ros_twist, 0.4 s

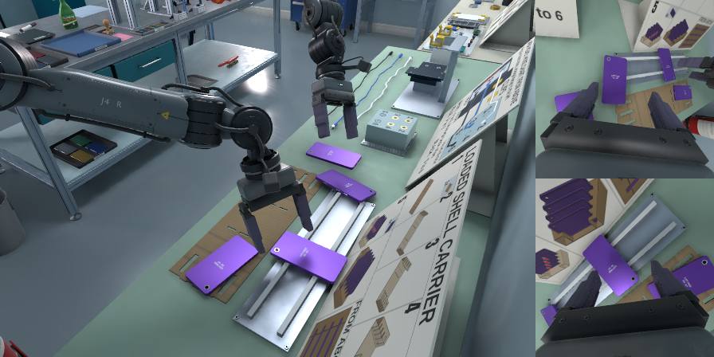R 491 -72 81, 40 -14 -91, -53 -84 -10, 88. L 458 236 124, 45 -52 -73, -38 -85 37, 88. Base. Camera 732 -474 586, -44 65 -62, 84 54 -3

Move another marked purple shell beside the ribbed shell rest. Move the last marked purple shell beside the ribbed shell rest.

right_twist: {linear: {x: -0.140, y: -0.076, z: 0.023}, angular: {x: 0.11, y: 0.19, z: -1.75}}
right_gripper: {position: 0.088}
left_twist: {linear: {x: 0.032, y: -0.043, z: -0.021}, angular: {x: 0.19, y: -0.31, z: 0.25}}
left_gripper: {position: 0.088}
cmd_vel: {linear: {x: 0.000, y: 0.000}, angular: {z: 0.000}}
